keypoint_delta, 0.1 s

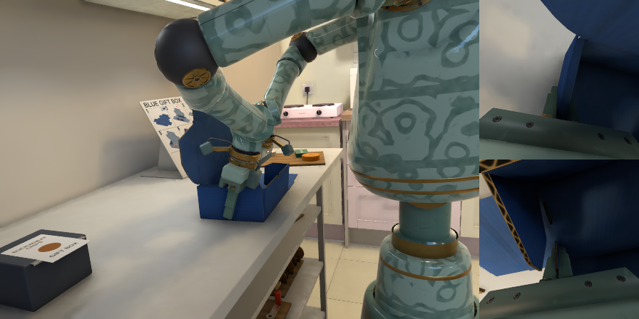R 10 295 1032, -28 95 11, -37 0 -93, 2. L -45 292 808, -31 95 11, 34 0 94, 9. Base. Camera 1173, -2 21 98, 100 8 0

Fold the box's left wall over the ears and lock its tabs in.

R500510501500501496503501504 L502523495485495497488495506 B500500500
